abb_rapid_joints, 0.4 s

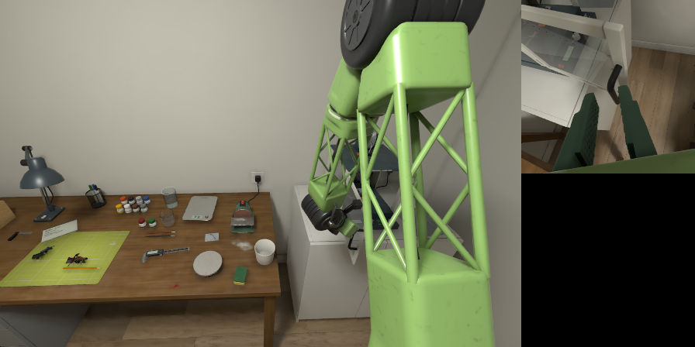R joints -17 29 141 74 -43 -14, 657 19 318, 50 -54 -68, -74 -68 0, 25. Torso joints 713. Base. Camera 27 214 906, 83 18 -53, 21 -98 0
MoveAbsJ [-17.3,28.7,140.9,74.4,-43.5,-13.6], vmax, fine, tool0;
g_MoveTo 24.9;
Set_torso [712.9];
Set_base [0.0,0.0,0.0];

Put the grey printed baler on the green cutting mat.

MoveAbsJ [-11.3,20.0,139.0,67.8,-35.5,-27.0], vmax, fine, tool0;
